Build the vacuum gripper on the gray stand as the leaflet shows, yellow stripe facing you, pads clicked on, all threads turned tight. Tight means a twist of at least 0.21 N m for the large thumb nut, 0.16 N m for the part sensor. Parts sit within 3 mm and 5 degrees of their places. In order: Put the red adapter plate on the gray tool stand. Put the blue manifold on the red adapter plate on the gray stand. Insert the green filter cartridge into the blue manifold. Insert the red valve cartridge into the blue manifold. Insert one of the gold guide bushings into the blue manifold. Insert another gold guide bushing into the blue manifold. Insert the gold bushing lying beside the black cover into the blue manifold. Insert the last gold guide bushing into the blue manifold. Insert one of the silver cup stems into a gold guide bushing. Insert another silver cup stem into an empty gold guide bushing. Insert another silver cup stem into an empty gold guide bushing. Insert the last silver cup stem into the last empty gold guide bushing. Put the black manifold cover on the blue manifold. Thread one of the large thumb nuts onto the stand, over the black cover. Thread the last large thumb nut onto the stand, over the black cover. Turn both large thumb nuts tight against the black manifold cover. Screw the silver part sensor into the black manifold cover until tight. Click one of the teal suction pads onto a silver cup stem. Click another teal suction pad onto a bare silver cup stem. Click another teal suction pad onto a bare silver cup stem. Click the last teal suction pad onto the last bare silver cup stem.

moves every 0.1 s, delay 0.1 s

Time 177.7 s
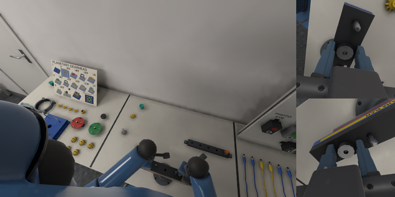C552 R544695277500600500409500542037e557650199 L497695293500600500498500600039e434651247

R500500500500469500500 L500499500500469500500
R500500500500489500500
hold
hold
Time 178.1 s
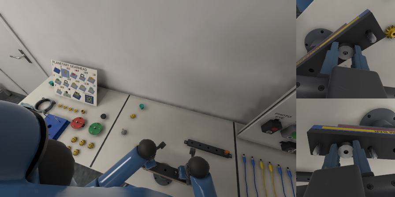C552 R544694277500600501400500505027e557650199 L497695293500600499461500592027e434651247

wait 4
R500501500
hold
hold
R500501500500523500500 L500500500500523500500
R500501500500547500500 L500500500500546500500
R500501500501554500500 L500500500500553500500
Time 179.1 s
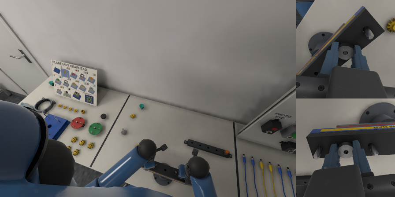C552 R544694277500600500408500539027e557650199 L497695293500600500496500600027e434651247

R500501500501555500500 L500500501500554500500
R500501500500555501500 L500500501500554500500
R500501500500554501500 L500500501500554500500
R500501500501555500500 L500500501500554499500
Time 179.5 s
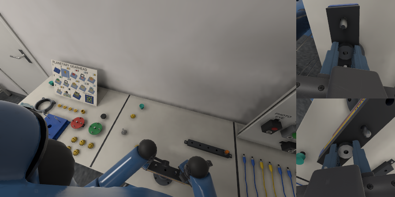C552 R544694277501600501467500594027e558650199 L497695293500600500571501570027e434651247

R501501500501555501500 L500500501500554499500
R501501499501555501500 L500500501500554500500
R501501499500555500500 L501500501500554500500
R501501499500554500500 L501500502500554500500
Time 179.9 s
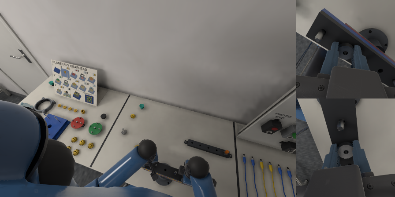C552 R544694277501600501548499587027e558650199 L497695292500600500600500495027e434651247

R500501499500555501500 L501500502500555499500
R500501499500555501500 L501500502500554499500
R500501498500555501500 L501500501500554500500
R500501498500555501500 L501500501500554499500
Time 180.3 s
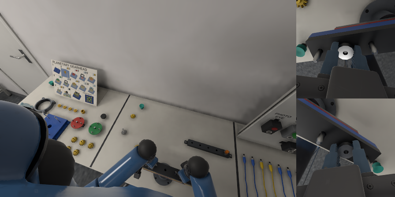C552 R544695277501600501597499522027e558650199 L497695293499600500563500422027e434651247

R500501498500554501500 L502500501500554499500
R500501498500554501500 L502500501500554499500
R499501498500555501500 L502500501500554499500
R499501498500555501500 L502500501500554500500
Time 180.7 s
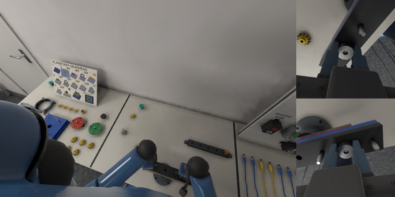C552 R545695277501600501582499443027e558650199 L497695293500600500484500401027e433651247

R499501498500555502500 L502500501500554500500
R499501499501555502500 L502500500499554499500
R499501499501554501500 L502500500499554499500
R499501499501554501500 L502500500500554499500
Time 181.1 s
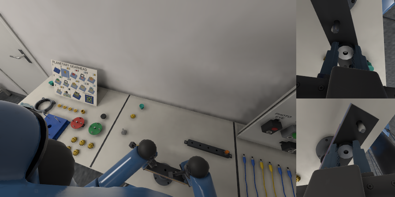C552 R545695277501600500512500401027e557650199 L497695293500600500416500446027e434651247

R499501499501555501500 L501500500500554499500
R499501499501555501500 L501500500500554500500
R499501500501554501512 L501500500500554500512
R499501500501555501500 L501500500499555500500
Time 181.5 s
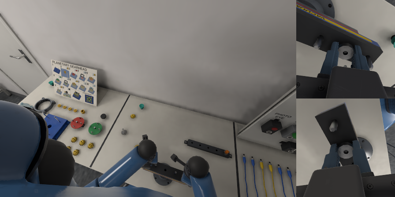C552 R545695277501600500435501424027e557650199 L497695293500600500403500526027e434651247

R499501500501551501500 L501500500499551500500
R499501500501531500500 L501500500500531499500
R500500500
R500499500500501500500 L499499500500501500500
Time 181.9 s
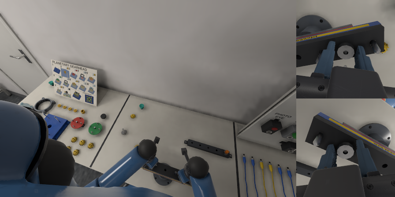C552 R544695277501600501407501464039e558650199 L497695293500600500427500568039e433651247

hold
R500500500
hold
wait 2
R500500500500477500500 L500500499500477500500
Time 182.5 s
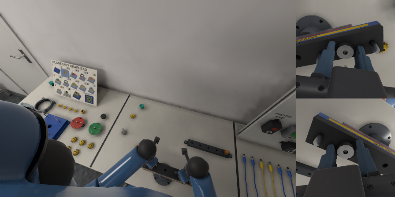C552 R544695277501600501407501464039e557650199 L497695293500600500427500568039e434651247

R500500500500454500500 L500500499500454500500
R500500500500447500500 L500500500500446500500
R500499500500446499500 L500500500500446500500
R500499500500446499500 L500500500500446500500
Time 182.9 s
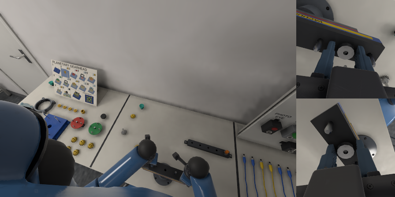C552 R544695277501600501458501409039e558650199 L497695293500600500400500498039e433651247

R500500500499446500500 L500500500500446500500
R500500500499446500500 L500500500500446500500
R500500500500446499500 L500500500499446500500
R500500500500446499500 L500500500499446500500
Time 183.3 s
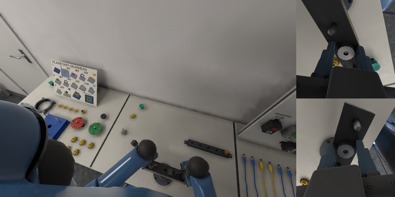C552 R544695277501600501539500408039e558650199 L497695293500600500434500424039e433651247

R500500499500446500500 L500500500500446501500
R500500500500446500500 L500499500500446501500
R500500500499446499500 L500499500500446500500
R500500500499446499500 L500500500500446500500
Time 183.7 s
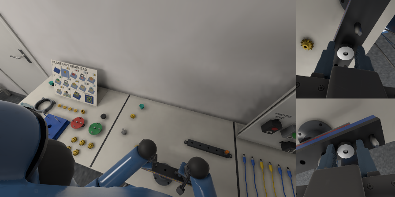C552 R544695277501600501594500467039e558650199 L497695293500600500512500401039e434651247

R500500500500446500500 L500500500500446500500
R500499500500446500500 L500500500500446500500
R500499500500446499500 L500500500500446500500
R500500500500446499500 L500500500500446500500
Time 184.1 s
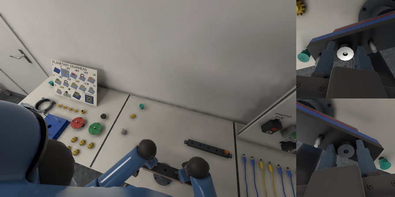C552 R544695277500600501588499548039e558650198 L497695293500600500582500443039e434651247

R500500500499446499500 L500500500500446500500
R500500500499446499500 L500500500500446500500
R500500500500446500500 L500500500500446500500
R500500500500446500500 L500499499500446500500
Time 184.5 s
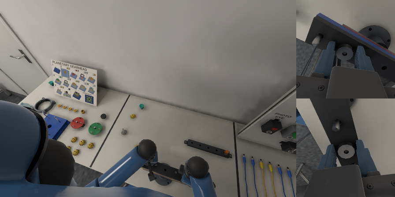C552 R544695277500600501523499597039e557650199 L497695293500600500597500523039e434651247

R500500500500446499500 L500499499500446500500
R500500500500446499500 L500500500500446500500
R500499499500446500500 L500500500500446500500
R500499500499446500500 L500500500500446500500
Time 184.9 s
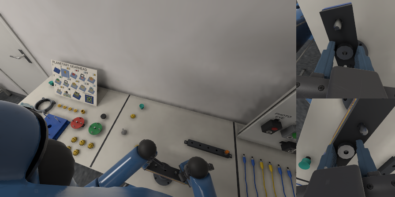C552 R544695277500600501443499582039e558650198 L497695293500600500549500587039e434651247

R500500500500446499478 L500500500500446500478
R500500500500446499500 L500500500500446500500
R500500500500449500500 L500500500500449500500
R500500500500469500500 L500499500500469500500
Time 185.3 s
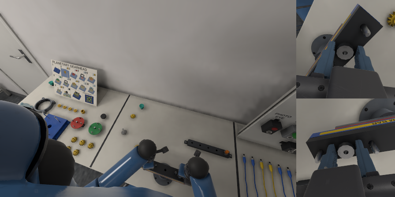C552 R544695277500600501401500515029e557650198 L497695293500600500469500595035e434651247

R500500500500490500500 L500499500500490500500
hold
R500500500500500500500
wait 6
R500500500500523500500 L500499501500523500500
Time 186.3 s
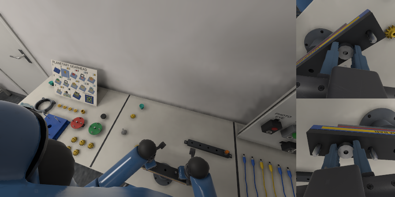C552 R544695277500600501400500505028e557650198 L497695293500600500461500592027e434651247

R500500500500547500500 L500499501500546500500
R500500500500554501500 L500499501500554500500
R500500500500554501500 L500499501500555500500
R500500500500554500500 L500499501500555500500
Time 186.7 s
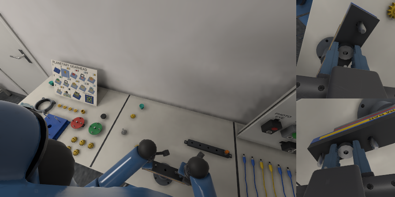C552 R544695277501600501425500566027e558650199 L497695293500600500526500597027e434651247

R500500500500554501500 L500499501500554500500
R500500500501554501500 L500499502500554500500
R500500500501554500500 L500499502500555500500
R500500499501554500500 L500499502500555500500
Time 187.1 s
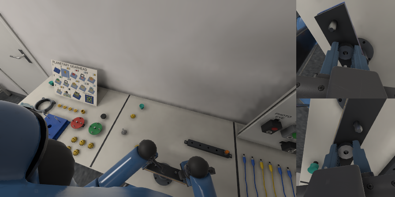C552 R544695277501600501499499600027e558650199 L497695293500600500589500546027e434651247

R500500499501554500500 L501499502500555500500
R500500499500554501500 L501499502500555499500
R500500499500554501500 L501499502500554499500
R500500499500554501500 L501499502500555499500
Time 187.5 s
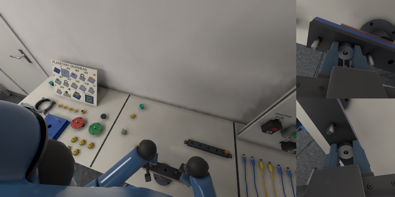C552 R544695277501600501573499568027e558650199 L497695292500600499593500464027e434651247

R500500498500554501500 L501499502500555499500
R500500498500554501500 L502499502500554499500
R500500498500554501500 L502499502500554499500
R500500498500554501500 L502499502500555499500
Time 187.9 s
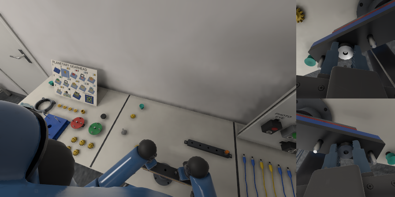C552 R545695277501600501600499491027e558650199 L497695292499600499536500407027e434651247

R499500498500554501500 L502499501500555499500
R499500498500554501500 L502499501500555499500
R499500499501554501500 L502499501499555499500
R499500499501554501500 L502499501499555499500
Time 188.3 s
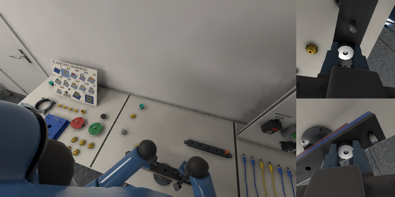C552 R545695277501600500560500420027e558650199 L497695292499600500455500411027e433651247

R499500499501554501500 L502499501500555499500
R499500499501554501500 L502499500500555499500
R499500499501554501500 L502499500500555499500
R499500499502554501500 L501499500499555499500
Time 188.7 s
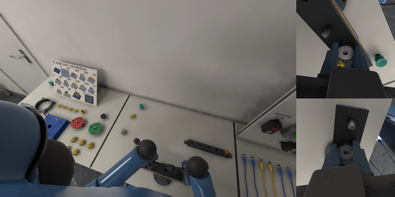C552 R545695277501600500481500402027e557650199 L497695293499600500403499474027e433651247

R499500500502554501512 L501499500499555499512
R499500500501554501500 L501499500500554499500
R499500500501551501500 L501499500500550499500
R499500500501531500500 L501499500500531499500
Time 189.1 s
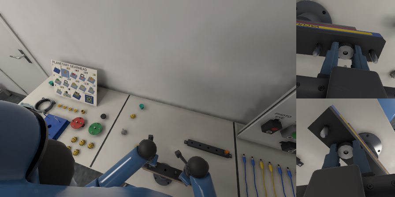C552 R544695277501600500415501448034e557650199 L497695293500600500416500554035e434651247

R500500500501510500500 L500500500500510500500
hold
R500499500500500500500
hold
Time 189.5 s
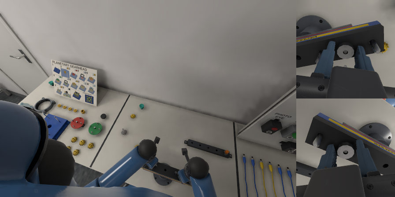C552 R544695277501600501407501464039e558650198 L497695293500600500427500568039e434651247

R500500500
hold
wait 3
R500500500500478500500 L500499500500478500500
R500500500500455500500 L500499500500455500500
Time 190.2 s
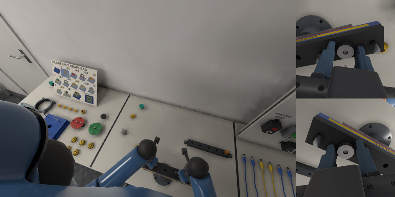C552 R544695277501600501408501460039e558650198 L497695293500600500423500564039e434651247

R500500500499448499500 L500500500500448500500
R500499500499448499500 L500500500500448500500
R500499500500448500500 L500500500500448500500
R500500500500448500500 L500500500500448500500
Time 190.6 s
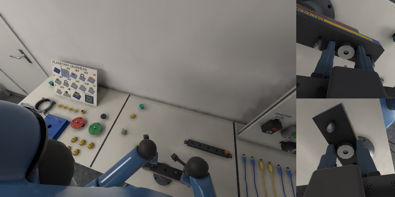C552 R544695277501600501465501406039e558650198 L497695293500600500400500490039e434651247

R500500500500448500500 L500500499500448500500
R500500500500448500500 L500499499500448500500
R500500500500448499500 L500499500500448500500
R500500500499448499500 L500500500500448500500
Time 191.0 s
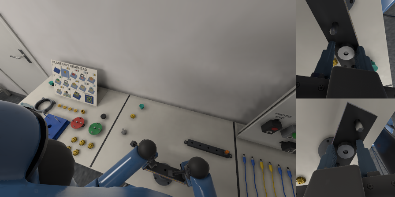C552 R544695277500600501543501410039e558650198 L497695293500600500438500421039e433651247

R500500500499447499500 L500500500500448500500
R500499500500448500500 L499500500499448500500
R500499499500448500500 L500500500499448500500
R500500499500448499500 L500500500500447501500
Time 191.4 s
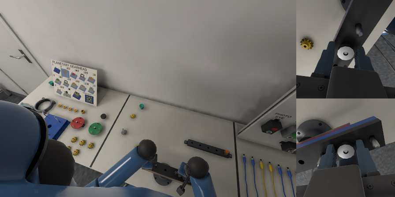C552 R544695277500600501595500469039e557650198 L497695293500600500514499401039e434651247

R500500500500448499500 L500500500500448501500
R500500500499448499500 L500500500500448500500
R500500500499448499500 L500499500500447500500
R500500500500448500500 L500499500500448500500
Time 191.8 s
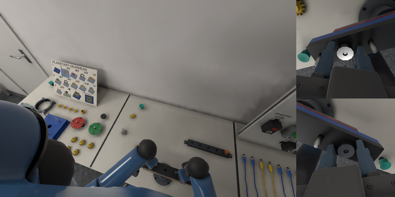C552 R544695277501600501588499547039e558650199 L497695293500600500582500442039e434651247

R500500500500447500500 L500500500500448500500
R500499500500447499500 L500500500500448500500
R500499500500448499500 L500500500500448500500
R500500500499448500500 L500500500500448500500
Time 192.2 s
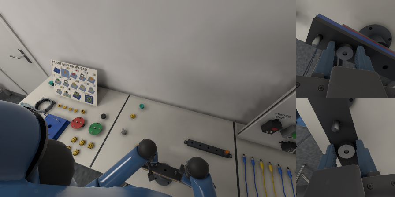C552 R544695277501600501526499597039e558650198 L497695293500600499598500519039e434651247

R500500500499448500500 L500500500500447500500
R500500500500448499500 L500500500500448500500
R500500500500448499500 L500499500500448500500
R500500500500448500478 L500499500500448500478
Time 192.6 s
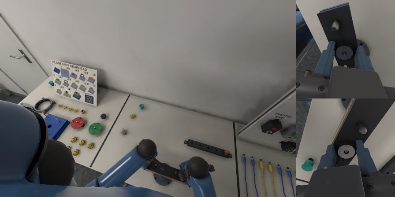C552 R544695277501600501448500586039e558650198 L497695293500600499554500584039e434651247

R500500500500448500500 L500500500500448501500
R500499500500452500500 L500500500500451501500
R500499500500470500500 L500500500500470500500
hold
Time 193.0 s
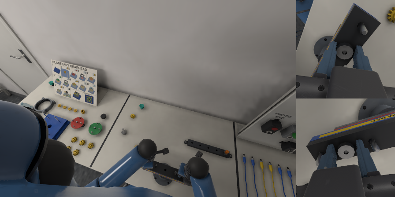C552 R544695277500600501404500529030e557650199 L497695293500600499483501599029e434651247

L501500501501499500500
R500500500500500500500
hold
hold
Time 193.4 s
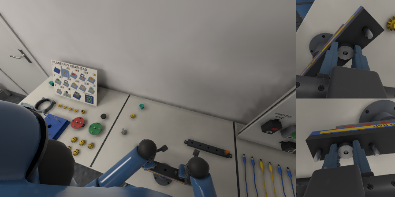C552 R544695277500600501403500525027e558650198 L497695293500600500480500598028e434651247

R500500500500523500500 L501500501500523500500
R500500500500545500500 L501500501500545500500
R500500500500551500500 L501500501500552499500
R500500500500550501500 L501500501500551499500
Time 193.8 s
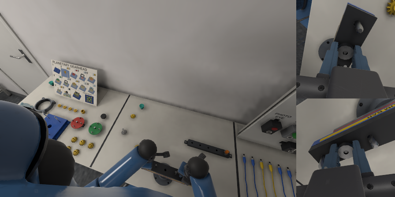C552 R544695277501600501430500571027e558650199 L497695293500600500532500595028e434651247

R500500500500538501500 L501500501500539500500
R500500500500498500500 L500500500500498500500
hold
hold
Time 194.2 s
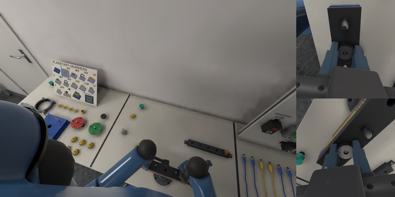C552 R544695277501600500444500583027e558650199 L497695293500600499547501588028e433651247

hold
hold
R500500500500523500500 L500500500500523500500
R500500500500546500500 L500500500500546500500
R501500500500552500500 L500500500500553500500
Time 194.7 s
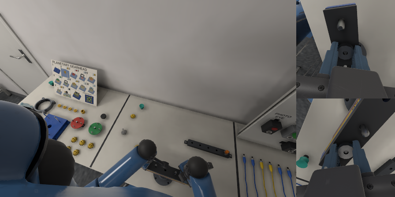C552 R544695277501600500475500597027e558650199 L497695293500600500575501566028e433651247

R501500500501552500500 L501500500500553500500
R501500499501553500500 L501500500500554500500
R501500499501554500500 L501500500500554499500
R500500499501554500500 L500500500500553499500
